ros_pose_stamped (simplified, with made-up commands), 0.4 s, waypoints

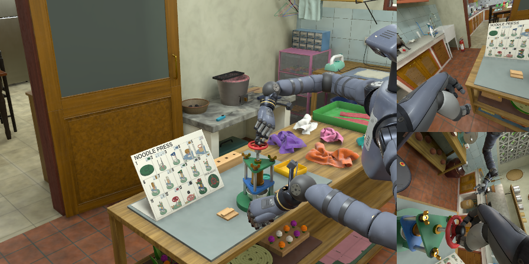R 509 -162 303, 44 23 -87, -42 91 3, 10, tips 14 30 124, 15 64 125, 7 45 63, -10 43 56, -22 42 51. L 441 301 234, 7 -42 -91, -99 -17 0, 15, tips 15 -26 124, 15 -68 125, 7 -43 74, -10 -40 66, -22 -39 59. Base. Camera 317 1412 978, 25 -89 -37, -97 -26 -3
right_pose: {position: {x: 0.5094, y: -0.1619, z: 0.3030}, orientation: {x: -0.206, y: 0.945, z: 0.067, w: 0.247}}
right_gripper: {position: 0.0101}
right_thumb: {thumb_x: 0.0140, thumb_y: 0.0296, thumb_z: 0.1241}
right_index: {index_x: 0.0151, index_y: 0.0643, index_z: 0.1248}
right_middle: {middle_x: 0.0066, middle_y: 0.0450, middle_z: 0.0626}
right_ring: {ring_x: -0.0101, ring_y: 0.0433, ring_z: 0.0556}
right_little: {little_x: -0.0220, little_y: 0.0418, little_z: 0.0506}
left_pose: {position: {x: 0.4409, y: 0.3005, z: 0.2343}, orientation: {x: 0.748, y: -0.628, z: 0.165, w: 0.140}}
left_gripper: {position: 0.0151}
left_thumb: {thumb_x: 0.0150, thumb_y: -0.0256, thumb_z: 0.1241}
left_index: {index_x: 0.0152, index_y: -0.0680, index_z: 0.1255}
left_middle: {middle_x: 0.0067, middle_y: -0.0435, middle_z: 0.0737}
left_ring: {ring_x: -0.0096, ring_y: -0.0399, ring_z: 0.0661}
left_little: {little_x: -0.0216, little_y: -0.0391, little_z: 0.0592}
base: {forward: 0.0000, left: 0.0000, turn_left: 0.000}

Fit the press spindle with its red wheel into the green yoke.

right_pose: {position: {x: 0.5094, y: -0.1619, z: 0.3090}, orientation: {x: -0.206, y: 0.945, z: 0.067, w: 0.245}}
right_gripper: {position: 0.0000}
right_thumb: {thumb_x: 0.0158, thumb_y: 0.0420, thumb_z: 0.1210}
right_index: {index_x: 0.0171, index_y: 0.0513, index_z: 0.1209}
right_middle: {middle_x: 0.0066, middle_y: 0.0451, middle_z: 0.0627}
right_ring: {ring_x: -0.0102, ring_y: 0.0435, ring_z: 0.0555}
right_little: {little_x: -0.0216, little_y: 0.0418, little_z: 0.0505}
left_pose: {position: {x: 0.4415, y: 0.3006, z: 0.2342}, orientation: {x: 0.745, y: -0.631, z: 0.164, w: 0.141}}
left_gripper: {position: 0.0153}
left_thumb: {thumb_x: 0.0153, thumb_y: -0.0260, thumb_z: 0.1239}
left_index: {index_x: 0.0153, index_y: -0.0675, index_z: 0.1253}
left_middle: {middle_x: 0.0066, middle_y: -0.0435, middle_z: 0.0739}
left_ring: {ring_x: -0.0097, ring_y: -0.0399, ring_z: 0.0661}
left_little: {little_x: -0.0214, little_y: -0.0391, little_z: 0.0593}
base: {forward: -0.0001, left: 0.0001, turn_left: 0.000}
